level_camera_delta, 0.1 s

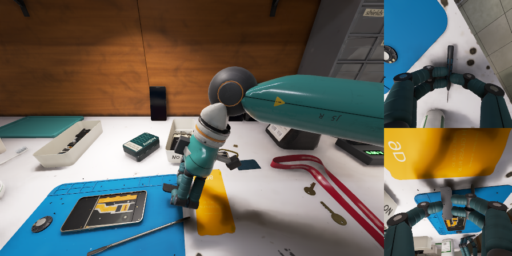R -29 272 208, -38 92 -4, 6 -1 -100, 12, tips 0 -17 129, 12 13 130, -12 13 131. L -376 291 95, 1 100 2, -64 2 -77, 2, tips 0 12 130, 12 -8 131, -12 -8 131. Base. Head -1 29. Camera 1048, 0 48 88, 100 0 0

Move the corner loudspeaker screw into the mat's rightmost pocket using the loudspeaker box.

R502503501499501513488t500502499i500498499m500498498 L500500500500500500498t500496497i500504498m500505498 B500500500 E500499
